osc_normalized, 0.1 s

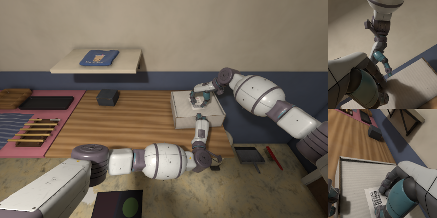R 862 -216 901, 2 1 -100, 57 82 2, 34, tips 21 31 153, 30 86 155, 6 87 155. L 732 -208 865, 85 -9 -52, -52 6 -85, 14, tips 21 -41 153, 30 -76 155, 6 -75 155. Base. Head 0 43. Camera 164 0 1504, 73 0 -68, 0 -100 0

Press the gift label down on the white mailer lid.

[-0.013, -0.004, 0.003, 0.000, 0.000, 0.000, 0.39, 0.000, 0.000, 0.000, 0.000, 0.000, 0.000, 0.000, 0.000, 0.000, 0.000, 0.000, 0.000, 0.000, 0.000, 0.000, 0.76, 0.000, 0.000, 0.000, 0.000, 0.000, 0.000, 0.000, 0.000, 0.000, 0.000, 0.000, 0.000, 0.000, 0.000]
